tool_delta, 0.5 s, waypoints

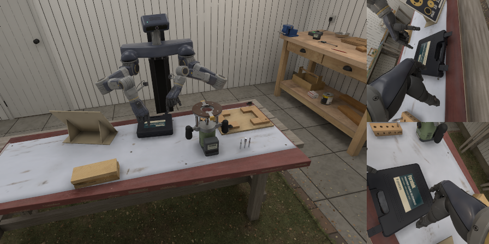R -274 674 1074, -15 94 31, 65 33 -68, 65, tips 15 -8 124, 15 101 125, 7 43 74, -10 40 66, -22 39 60. L -101 691 1228, 12 99 -9, 71 -2 70, 65, tips 15 8 124, 15 -101 125, 6 -44 74, -10 -41 66, -21 -40 59. Base. Camera 774, -3 55 84, 100 6 0

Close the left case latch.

R508549488519482474501t500500500i500500500m500500500r500500500l500500500 L517511500501472551501t501500500i501500500m500500499r500500500l500500500 B500500500
